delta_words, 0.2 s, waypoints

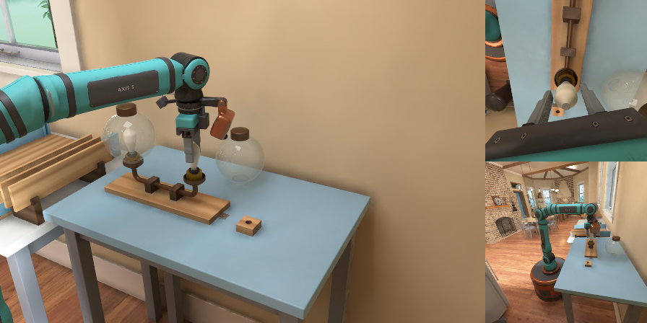R -137 524 1110, 0 100 0, 19 0 98, 53. Base. Camera 698, 0 44 90, 100 1 0

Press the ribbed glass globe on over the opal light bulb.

R up 28 tipaway 0 B501500500
